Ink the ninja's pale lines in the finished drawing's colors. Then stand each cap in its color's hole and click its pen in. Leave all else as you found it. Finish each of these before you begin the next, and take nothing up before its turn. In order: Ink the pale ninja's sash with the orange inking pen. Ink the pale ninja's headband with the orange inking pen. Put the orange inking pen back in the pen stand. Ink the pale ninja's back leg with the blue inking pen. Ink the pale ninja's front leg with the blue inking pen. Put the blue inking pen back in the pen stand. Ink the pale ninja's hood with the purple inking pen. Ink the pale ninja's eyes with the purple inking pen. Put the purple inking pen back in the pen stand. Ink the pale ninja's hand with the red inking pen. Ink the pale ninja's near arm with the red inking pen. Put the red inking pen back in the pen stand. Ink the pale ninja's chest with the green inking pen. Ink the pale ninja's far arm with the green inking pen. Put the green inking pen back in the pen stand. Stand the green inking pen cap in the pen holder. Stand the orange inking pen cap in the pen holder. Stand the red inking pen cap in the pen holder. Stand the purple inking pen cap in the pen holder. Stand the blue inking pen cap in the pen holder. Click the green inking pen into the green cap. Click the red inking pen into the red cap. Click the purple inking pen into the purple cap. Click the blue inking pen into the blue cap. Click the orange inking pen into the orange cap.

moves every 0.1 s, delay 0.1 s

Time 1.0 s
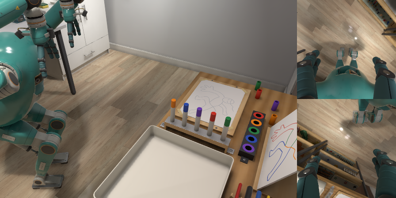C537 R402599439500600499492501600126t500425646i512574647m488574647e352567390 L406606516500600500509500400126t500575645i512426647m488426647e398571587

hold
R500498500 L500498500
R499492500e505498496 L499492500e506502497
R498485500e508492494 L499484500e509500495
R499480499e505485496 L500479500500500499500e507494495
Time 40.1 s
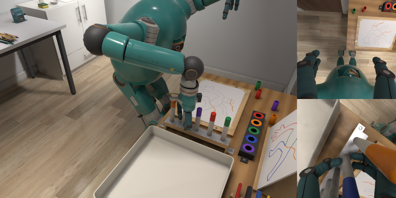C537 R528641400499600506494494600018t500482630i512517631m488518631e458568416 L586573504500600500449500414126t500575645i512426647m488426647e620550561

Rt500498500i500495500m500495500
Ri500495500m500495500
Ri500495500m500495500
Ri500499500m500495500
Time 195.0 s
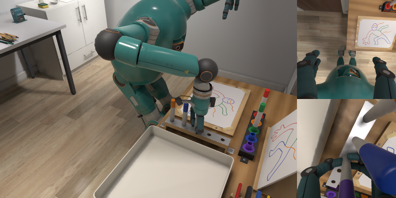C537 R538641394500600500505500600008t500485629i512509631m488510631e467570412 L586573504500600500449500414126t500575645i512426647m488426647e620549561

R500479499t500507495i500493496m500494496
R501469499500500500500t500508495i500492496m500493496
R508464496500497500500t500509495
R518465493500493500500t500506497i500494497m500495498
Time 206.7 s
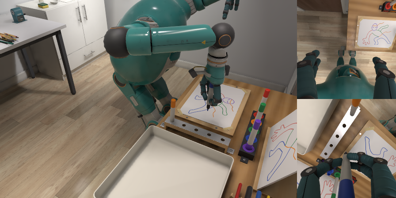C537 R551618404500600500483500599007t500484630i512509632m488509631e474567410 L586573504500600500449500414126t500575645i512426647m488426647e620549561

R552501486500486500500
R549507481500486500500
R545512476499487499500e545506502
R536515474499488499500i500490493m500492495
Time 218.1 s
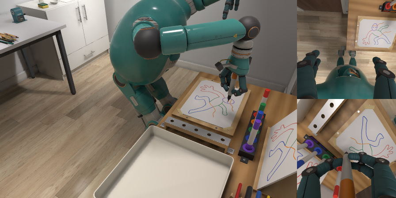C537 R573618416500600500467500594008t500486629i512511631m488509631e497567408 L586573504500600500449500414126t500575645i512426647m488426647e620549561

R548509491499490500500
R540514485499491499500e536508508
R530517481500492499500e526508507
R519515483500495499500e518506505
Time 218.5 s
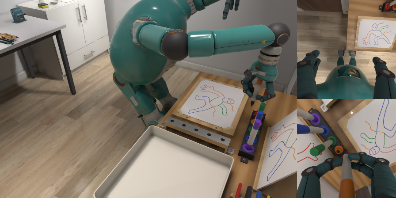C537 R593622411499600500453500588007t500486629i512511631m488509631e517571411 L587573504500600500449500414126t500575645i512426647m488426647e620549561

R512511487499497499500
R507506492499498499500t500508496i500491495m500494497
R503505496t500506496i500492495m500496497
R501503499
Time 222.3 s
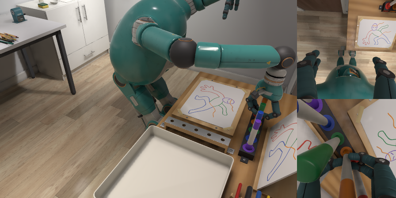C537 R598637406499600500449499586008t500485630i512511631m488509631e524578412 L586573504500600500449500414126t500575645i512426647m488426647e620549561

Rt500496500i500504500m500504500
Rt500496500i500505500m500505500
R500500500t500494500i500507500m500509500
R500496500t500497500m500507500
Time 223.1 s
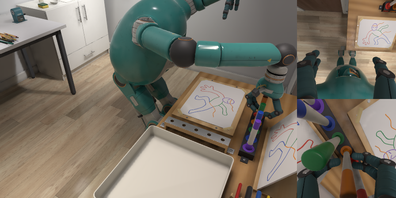C537 R598633406499600500449499586023t500479630i512519631m488519631e524576412 L586573504500600500449500414126t500575645i512426647m488426647e620549561

R499459500t500497500i500503500m500503500e502481505
R494460500500502500500t500489500i500512500m500512500
R486464500500505500500t500484506i500520510m500520510
R470475501500510500500t500480514i500525516m500525516
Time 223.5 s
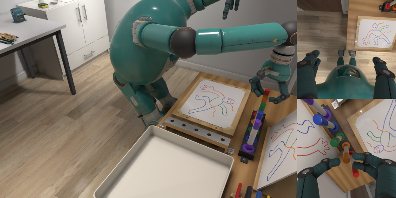C537 R597616406499600500450499587029t500476630i512522631m488522631e524569413 L587573504500600500449500414126t500575645i512426647m488426647e620549561

R456484501499515500500t500481515
R450488502500517500500i500511507m500510507
R449488502500517500500e450492493
R449488502500518500500m500501500
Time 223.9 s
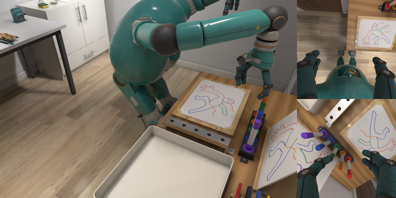C537 R580607407500600500468500595077t500453645i512547646m488547646e507566409 L586573504500600500449500414126t500575645i512426647m488426647e620549561

R451488502501517500500t500500499
R455489502501515501500t500499499
R463491501500513501500
R473494501500510500500t500499500
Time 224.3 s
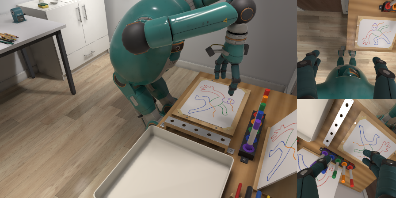C537 R558602408500600500493500600079t500452646i512548646m488548646e486564409 L586573504500600500449500414126t500575645i512426647m488426647e620549561

R481496501500506500500
R489498500500503501500
R494499500500502501500
R497499500
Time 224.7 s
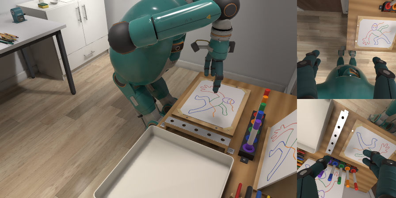C537 R549600409500600499504501600080t500451645i512548646m488548646e478564410 L586573504500600500449500414126t500575645i512426647m488426647e620549561

R498499500501501500500
hold
R500500500500500500500
hold
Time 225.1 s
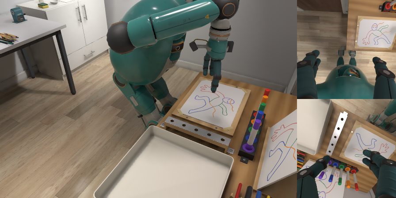C537 R548600409500600500506500600080t500451645i512548646m488548646e477564410 L586573504500600500449500414126t500575645i512426647m488426647e620549561

hold
hold
hold
hold
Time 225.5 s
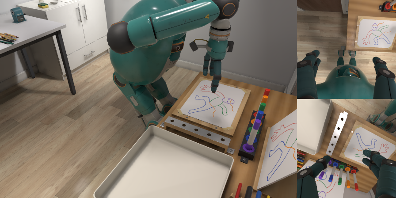C537 R548600409500600500505500600080t500451645i512548646m488548646e477564410 L586573504500600500449500414126t500575645i512426647m488426647e620549561

hold
hold
hold
hold
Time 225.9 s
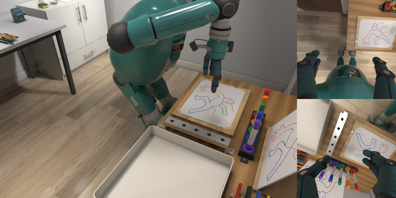C537 R548600409500600500505500600080t500451645i512548646m488548646e477564410 L586573504500600500449500414126t500575645i512426647m488426647e620549561

done
